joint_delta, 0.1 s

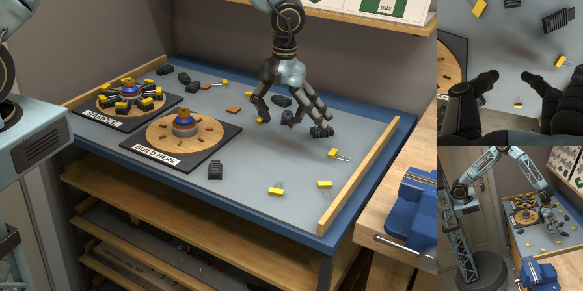R joints 9 51 -38 98 41 46 16, 628 -399 108, -1 0 -100, 14 -99 0, 45, tips 0 -35 176, 30 124 157, 0 33 178, -30 125 157. Torso joints 658. Camera -413 -760 718, 75 39 -54, 46 -89 0

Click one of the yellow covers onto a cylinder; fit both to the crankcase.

R561513548451456499337499t500500500i500500500m500500500r500500500
